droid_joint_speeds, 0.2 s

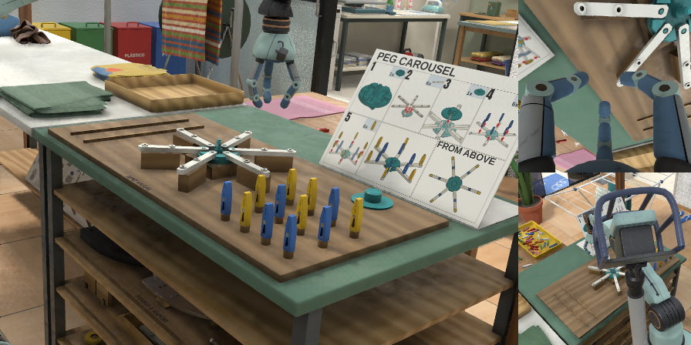R joints 14 52 46 2 75 -134, 643 -161 989, 0 -1 -100, -50 86 -1, 48, tips 0 -32 147, 27 16 147, -28 16 147. Torso joints 285. Base. Camera -286 -1230 1302, 61 72 -32, 77 -63 8

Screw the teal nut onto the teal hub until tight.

[0.00, 0.00, -0.01, 0.00, 0.00, -0.01, 0.66, 0.000, 0.000, 0.000, 0.000, 0.000, 0.000, 0.000, 0.000, 0.000, 0.000, 0.000, -0.115, 0.00]
